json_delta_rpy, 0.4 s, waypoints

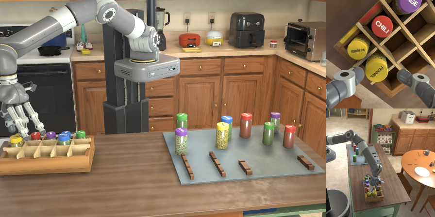R 167 -685 135, 4 0 -100, 99 13 4, 49, tips 0 -37 176, 30 124 158, 0 35 178, -30 122 159. Base. Camera 1414 -1100 660, -69 63 -35, 67 74 0

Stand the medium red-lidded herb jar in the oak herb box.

{"arm": {"position": {"x": 91.7, "y": 125.3, "z": 27.9}, "rotation": {"roll": -0.1, "pitch": 0.3, "yaw": 0.0}, "thumb": {"thumb_x": 0.0, "thumb_y": -0.2, "thumb_z": 0.0}, "index": {"index_x": 0.0, "index_y": 2.3, "index_z": -2.5}, "middle": {"middle_x": 0.0, "middle_y": -0.4, "middle_z": -0.1}, "ring": {"ring_x": 0.0, "ring_y": 2.7, "ring_z": -2.6}}, "base": {"forward": -0.1, "left": 0.0, "turn_left": 0.0}}
